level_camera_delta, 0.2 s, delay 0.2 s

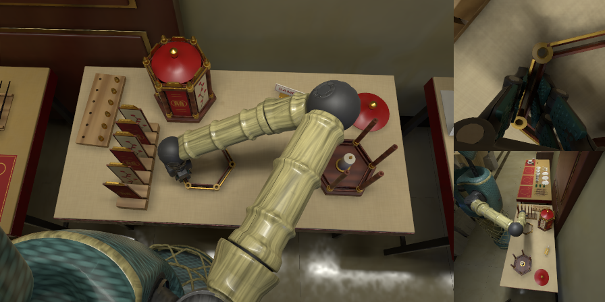R -174 1219 361, -1 100 1, 89 0 45, 16. Base. Camera 1252, -1 94 34, 100 1 0

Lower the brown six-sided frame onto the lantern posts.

R509399499500500500484 B500500500
